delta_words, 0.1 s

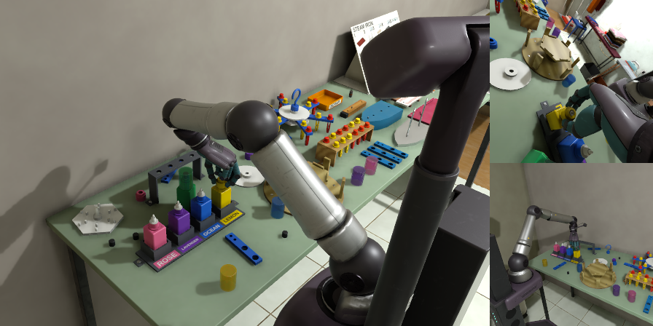R -24 768 1043, 0 100 0, 100 0 -8, 22, tips 16 28 124, 23 65 125, 6 65 125, -10 43 56, -22 42 51. Base. Camera 880, 3 56 83, 100 -5 0

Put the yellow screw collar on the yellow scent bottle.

R left 1 down 1 near 1 ccw 1 close 14t500501500i500499500m500499500r499500501l500500500 B500500500
